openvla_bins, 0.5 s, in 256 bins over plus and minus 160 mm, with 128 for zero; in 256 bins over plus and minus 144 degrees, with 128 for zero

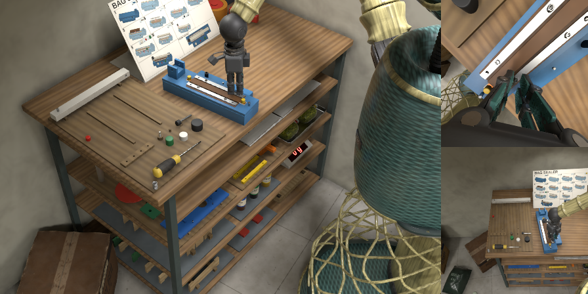R 50 -199 1907, 5 72 69, 7 -70 71, 15. Base. Camera 1276, 0 -71 -70

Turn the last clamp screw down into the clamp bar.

128 128 128 128 128 128 1 128 128 128
